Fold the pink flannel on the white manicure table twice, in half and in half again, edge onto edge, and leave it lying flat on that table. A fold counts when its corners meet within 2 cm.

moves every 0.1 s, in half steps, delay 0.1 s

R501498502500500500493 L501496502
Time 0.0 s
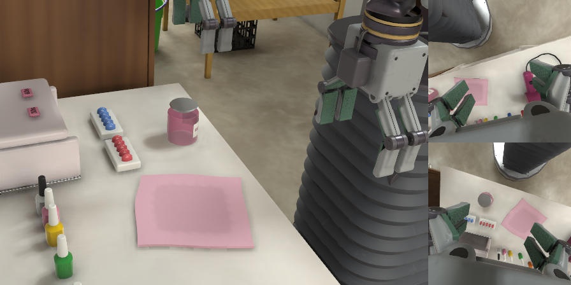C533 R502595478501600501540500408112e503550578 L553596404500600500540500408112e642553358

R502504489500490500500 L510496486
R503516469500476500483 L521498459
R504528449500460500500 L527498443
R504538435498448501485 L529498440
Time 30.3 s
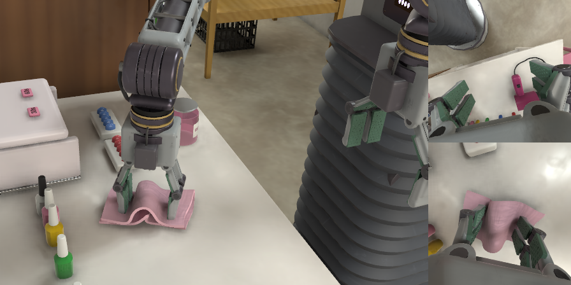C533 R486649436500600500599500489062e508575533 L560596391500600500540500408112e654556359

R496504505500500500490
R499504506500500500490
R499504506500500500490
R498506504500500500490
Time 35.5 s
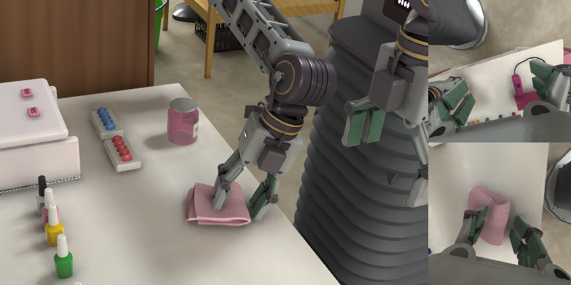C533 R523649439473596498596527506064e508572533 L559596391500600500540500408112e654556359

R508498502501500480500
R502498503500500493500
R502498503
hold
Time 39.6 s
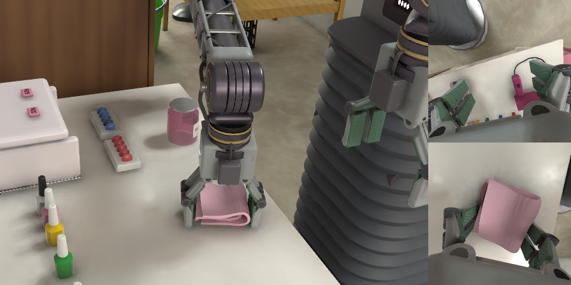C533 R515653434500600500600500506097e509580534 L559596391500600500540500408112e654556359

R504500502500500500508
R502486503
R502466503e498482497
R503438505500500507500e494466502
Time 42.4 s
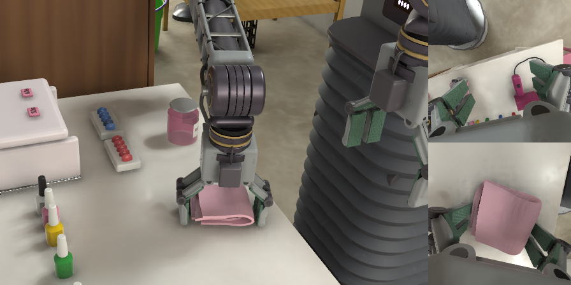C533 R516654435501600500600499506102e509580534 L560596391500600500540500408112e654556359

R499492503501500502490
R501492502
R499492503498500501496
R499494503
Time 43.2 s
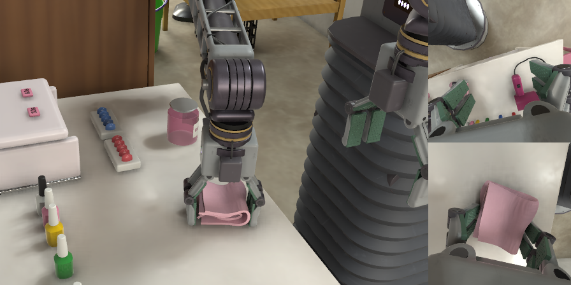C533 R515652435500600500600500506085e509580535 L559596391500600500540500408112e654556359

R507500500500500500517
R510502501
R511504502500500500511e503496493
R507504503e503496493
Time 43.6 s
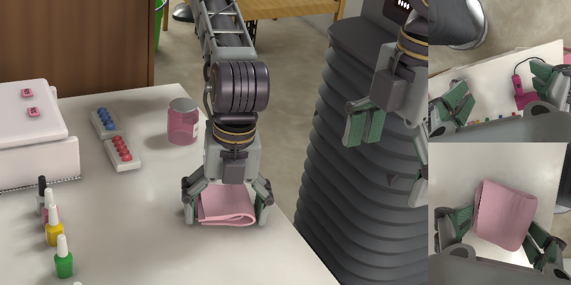C533 R517653434500600500600500506108e509580534 L559596391500600500540500408112e654556359

R499498503500500500503
R497482502
R497462502499500503500
R501438504500500507500
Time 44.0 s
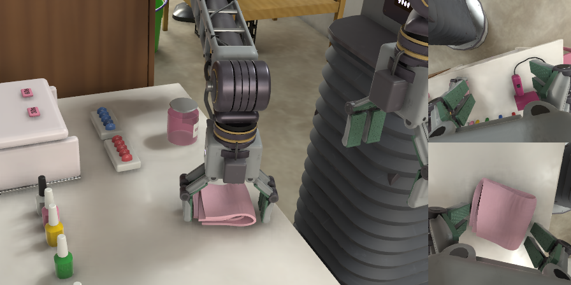C533 R517650434499600500600501506111e509578534 L559596391500600500540500408112e654555359

R510420508501500512500
R528412513498500518500
R544418516498500523500e495448496
R562430521499500527500
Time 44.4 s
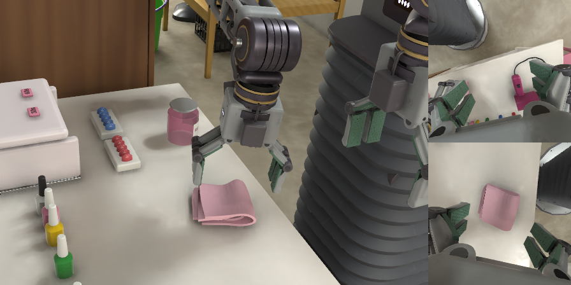C533 R522632436486599499599514506111e507568535 L560596391500600500540500408112e654556359

R575444522499500527500
R571458520500500522500
R556474515500500514500
R531486511
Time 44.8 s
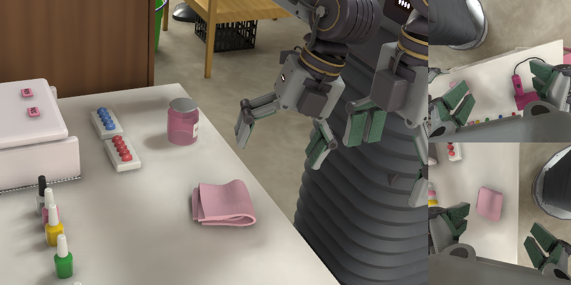C533 R535623440470596498595530506111e508562532 L560595391500600500540500408112e654556359

hold
R501498502
hold
hold
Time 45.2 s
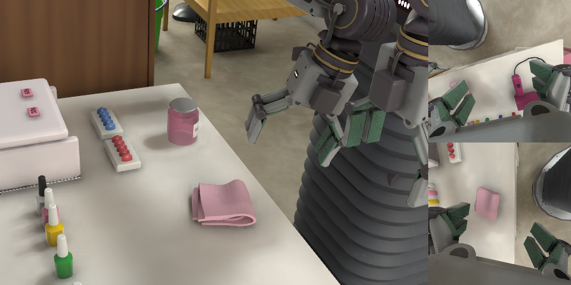C533 R538623440469595498595531506111e508561530 L559596391500600500540500408112e654556359

hold
R471512493501500487500
R441528484501500473496
R426540480501500466500
R425548478503500464500e499540510
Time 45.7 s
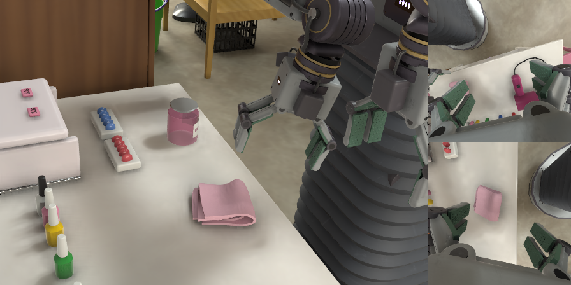C533 R529627438482598499598518506108e507567534 L560596391500600500540500408112e654556359

R438556479501500466500
R452562482499500467500
R466568489501500468500
R479566494501500473500
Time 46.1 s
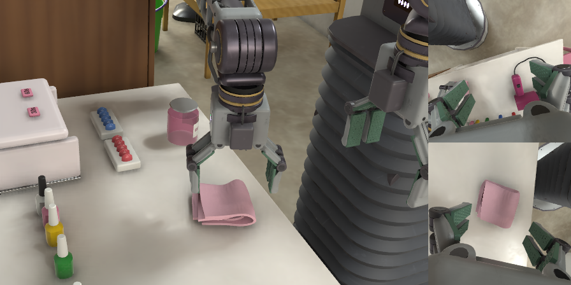C533 R517639433506600501600493506107e508574534 L559596391500600500540500408112e654556359

R492550498500502486500
R500532500498502497494
hold
R501496504499500498488
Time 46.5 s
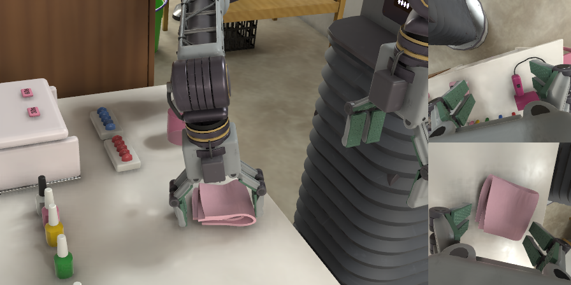C533 R514651432520598501598480505106e510582532 L559596391500600500540500408112e654556359

R499490503501500497500
R497492502501500497493
R496492501501500497500
R494492502499500496493
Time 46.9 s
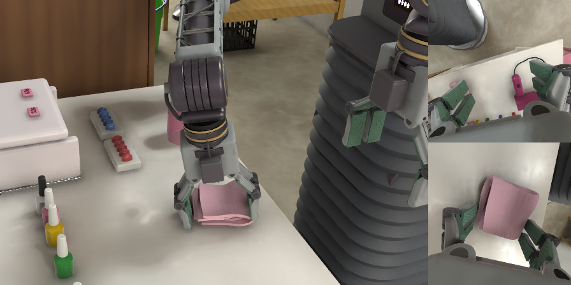C533 R514650432522598502597478505089e511582531 L559596391500600500540500408112e654556359

R494494502499500496500
R492494503501500497494
R494494502501500497500
R497494502499500496500
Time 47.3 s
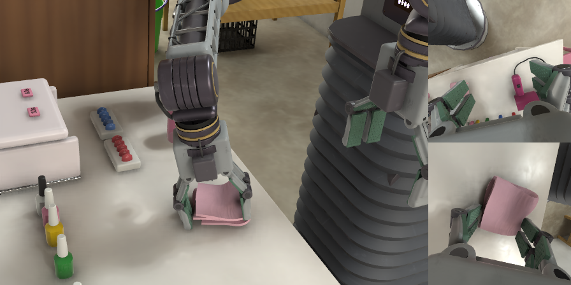C533 R512649432525597502597475505078e511583531 L559596391500600500540500408112e654556359

R499496503
hold
hold
R497494502499500503505
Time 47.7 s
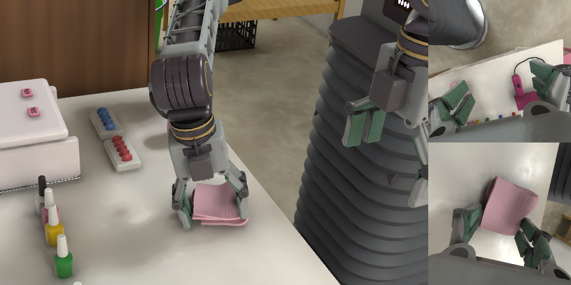C533 R512649432527596502596473505078e511583531 L559596391500600500540500408112e654556359

R497488502499498503509
R498476501e498482494
R499462503501500504509
R507442507499500517500
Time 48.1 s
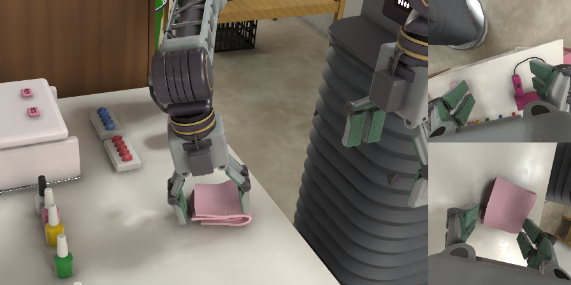C533 R511644432524597502597476506093e510579531 L559596391500600500540500408112e654556359

R519430511497500528511
R534430516496500534500
R548438521497500536510
R563452523499500534500
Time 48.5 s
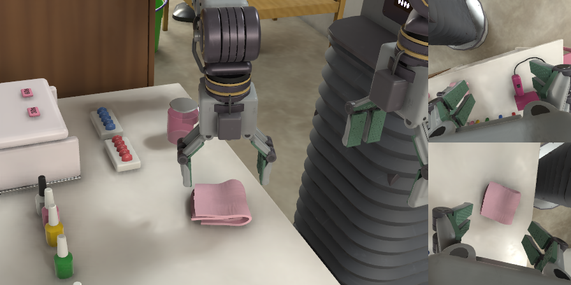C533 R518630435499600500600501506110e507570535 L560596391500600500540500408112e654556359

R572464524499500534500e501460490
R577472525498500533500e506460479
R570478525498500530500
R543486517499500517500
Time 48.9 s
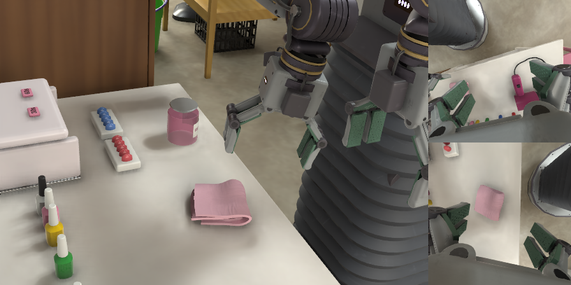C533 R532624439477597498597524506111e507563534 L560596391500600500540500408112e654556359

hold
hold
hold
hold
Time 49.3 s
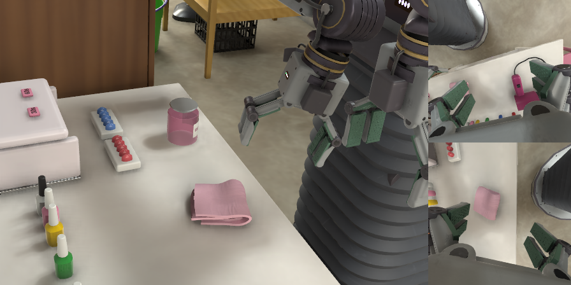C533 R535623440472596498596528506111e508561532 L559596391500600500540500408112e654556359

hold
hold
hold
hold
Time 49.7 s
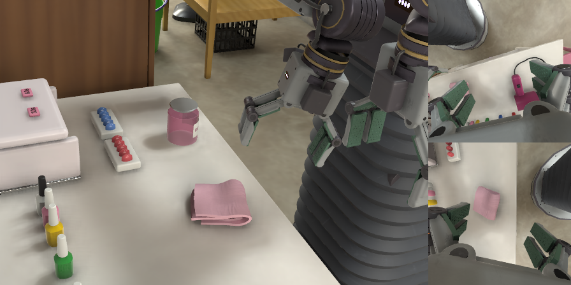C533 R535623440472596498596528506111e508561532 L560596391500600500540500408112e654556359

hold
hold
hold
hold
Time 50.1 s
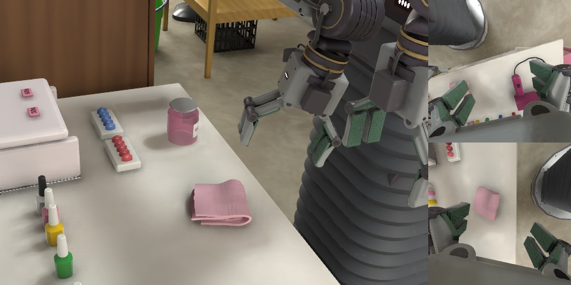C533 R535623440472596498596528506111e508561532 L559596391500600500540500408112e654556359

hold
hold
hold
hold
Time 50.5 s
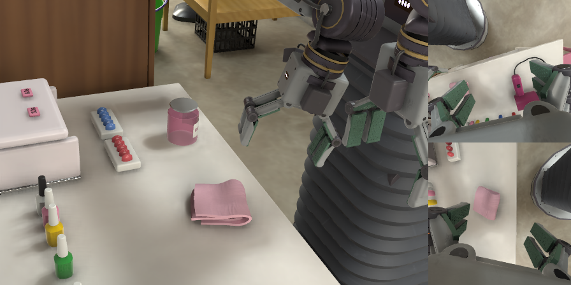C533 R535623440472596498596528506111e508561532 L559596391500600500540500408112e654556359

done
